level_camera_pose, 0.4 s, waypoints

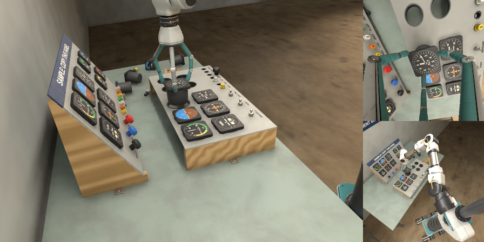R -57 424 944, 0 100 0, 88 1 -48, 89, tips 0 -52 199, 44 26 199, -44 26 199. Base. Camera 1392, -4 53 85, 100 8 0
R486606486500600500588501452089t500500500i500500500m500500500 B500500500

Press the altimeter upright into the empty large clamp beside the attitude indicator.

R486609486501600498588498453074t500547489i448464481m552463481
